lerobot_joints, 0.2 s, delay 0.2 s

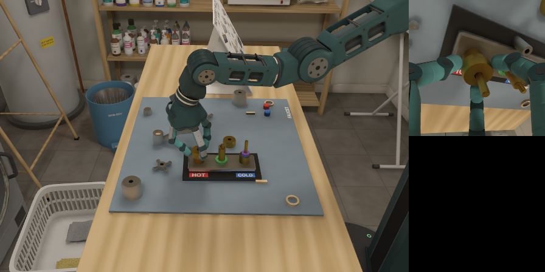R joints -29 56 44 -10 -76 -158, 586 276 73, -24 -4 -97, -96 -13 24, 39, tips 0 -29 152, 25 14 152, -23 13 152. Torso joints 732. Base. Camera 390 1001 680, 19 -78 -60, -97 -25 1
{"j1.pos": -29.2, "j2.pos": 55.6, "j3.pos": 44.5, "j4.pos": -9.8, "j5.pos": -76.1, "j6.pos": -158.1, "grip.pos": 26, "thumb_x.pos": 0.0, "thumb_y.pos": -28.6, "thumb_z.pos": 151.7, "index_x.pos": 24.5, "index_y.pos": 14.2, "index_z.pos": 152.3, "middle_x.pos": -22.7, "middle_y.pos": 13.1, "middle_z.pos": 152.1, "t1.pos": 732.3, "forward.pos": 0.0, "left.pos": 0.0, "turn_left.pos": 0.0}

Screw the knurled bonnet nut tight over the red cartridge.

{"j1.pos": -29.5, "j2.pos": 56.6, "j3.pos": 42.5, "j4.pos": -19.5, "j5.pos": -82.1, "j6.pos": -131.6, "grip.pos": 13, "thumb_x.pos": 0.0, "thumb_y.pos": -16.5, "thumb_z.pos": 147.8, "index_x.pos": 8.2, "index_y.pos": 4.4, "index_z.pos": 145.3, "middle_x.pos": -6.9, "middle_y.pos": 3.7, "middle_z.pos": 145.2, "t1.pos": 732.3, "forward.pos": 0.0, "left.pos": 0.0, "turn_left.pos": 0.0}
